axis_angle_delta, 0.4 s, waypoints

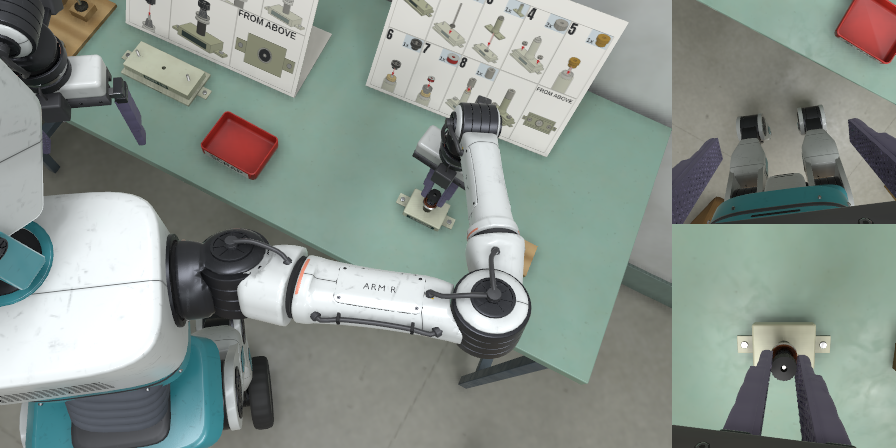R 234 -600 86, 0 0 -100, -69 -73 0, 24. L 302 -38 285, 0 0 -100, 0 -100 0, 128. Base. Camera -147 -298 1044, 34 -10 -94, -14 -99 6

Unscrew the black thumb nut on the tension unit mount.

right position: -0.1 0.1 -0.1; rotation: -0.01 0.01 1.00 22.1; gripper: 3.9
left position: 0.0 0.0 0.1
base: 0.0 0.0 0.0
